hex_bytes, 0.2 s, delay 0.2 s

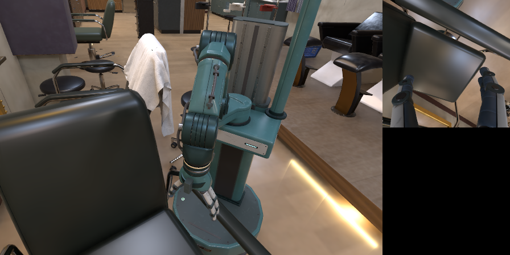R 33 475 357, 0 100 0, 89 0 -45, 106, tips 0 -63 122, 10 62 123, -10 62 123. Camera 1329, 4 56 83, 100 -6 0

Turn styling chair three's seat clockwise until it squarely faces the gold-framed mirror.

801802724800800800000800800800800800800800800800
